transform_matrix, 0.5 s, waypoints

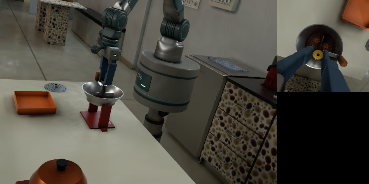R 528 250 182, -1 0 -100, 0 -100 0, 28. Camera 1035 1236 580, -54 -77 -35, -84 49 22
matrix: 1.000 -0.005 -0.009 0.528 -0.005 -1.000 0.003 0.250 -0.009 -0.003 -1.000 0.182; gripper: 0.028

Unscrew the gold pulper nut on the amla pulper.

matrix: 0.981 0.193 0.003 0.531 0.193 -0.981 0.003 0.251 0.003 -0.003 -1.000 0.182; gripper: 0.000
